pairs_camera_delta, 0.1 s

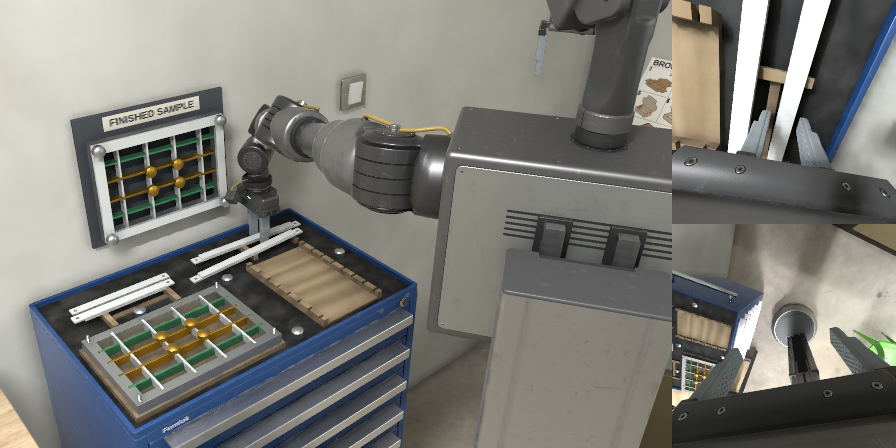R 427 -274 1237, -3 87 49, 96 15 -22, 110. L -185 24 1651, -3 87 49, -64 -39 66, 34. Base. Camera 850, 3 -87 -49

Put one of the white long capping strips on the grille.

R: position x=+0 y=+0 z=+0 | L: position x=+0 y=-1 z=+0 grip=-34 | base forward=+0 left=+0 turn_left=+0.0
